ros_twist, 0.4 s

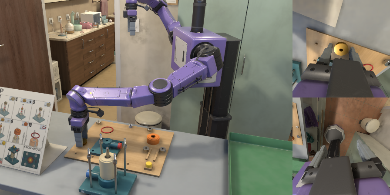R 360 -225 399, 0 0 -100, 0 -100 0, 94. L 642 294 26, 0 0 -100, -28 -96 0, 54. Base. Camera 552 1303 676, -17 -90 -41, -98 18 3

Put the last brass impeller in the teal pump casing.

right_twist: {linear: {x: 0.000, y: 0.000, z: 0.000}, angular: {x: 0.00, y: 0.00, z: 0.00}}
right_gripper: {position: 0.094}
left_twist: {linear: {x: 0.000, y: 0.000, z: 0.000}, angular: {x: 0.00, y: 0.01, z: 0.00}}
left_gripper: {position: 0.037}
cmd_vel: {linear: {x: 0.000, y: 0.000}, angular: {z: 0.000}}
